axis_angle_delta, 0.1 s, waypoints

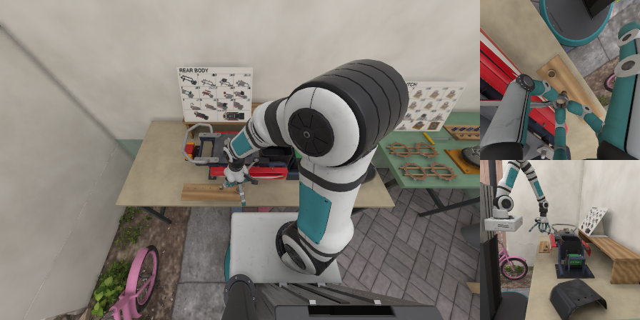R 344 205 189, -3 0 -100, 2 100 0, 20, tips 0 -19 133, 112 -36 129, 12 15 133, -9 13 132, -57 -19 147. Base. Head 0 57. Camera 11 188 906, 54 0 -84, 0 -100 0

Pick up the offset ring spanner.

position: 1.6 1.7 0.0; rotation: -0.01 -0.02 -1.00 7.7; gripper: 0.6; thumb: 0.0 1.9 -1.6; index: 0.0 0.0 0.0; middle: -1.1 -1.6 -1.4; ring: 0.8 -1.3 -1.2; little: 0.0 0.0 0.0
base: 0.0 0.0 0.0
head: -0.4 0.3
